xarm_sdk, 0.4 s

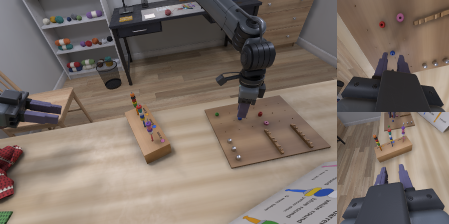R 210 -225 191, 6 85 -52, 100 -7 0, 30. L 290 352 55, 1 0 -100, 81 -58 1, 27. Base. Camera 648 17 512, -70 14 -70, 29 95 -10
right.set_servo_cartesian([210.4, -225.3, 191.1, 179.7, -58.4, 86.0])
right.set_gripper_position(276)
left.set_servo_cartesian([290.4, 352.0, 54.6, 179.6, 0.0, 54.3])
left.set_gripper_position(245)
base.move(0.0, 0.0, 0.0)

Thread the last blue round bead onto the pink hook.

left.set_servo_cartesian([289.4, 351.9, 42.8, 179.7, 0.0, 54.2])
